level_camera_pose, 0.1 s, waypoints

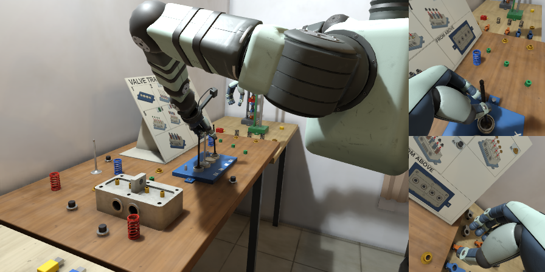R 132 196 1202, -1 100 0, -78 0 62, 30, tips 13 18 105, 18 61 105, 3 61 105, -10 61 102. L 36 265 927, 68 73 9, 34 -20 -92, 0, tips 12 -32 104, 13 -47 106, 5 -36 60, -8 -34 53. Base. Camera 350, 1 27 96, 100 -3 0
R533549551499600500422500562030t500500500i500500500m500500500r500500500 L509566482568573509534480408000t500500500i500500500m500500500r500500500 B500500500

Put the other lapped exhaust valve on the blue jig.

R533549550499600500421499562029r500501500 L510567479563574524534501406001t500497500i500503500m500500501
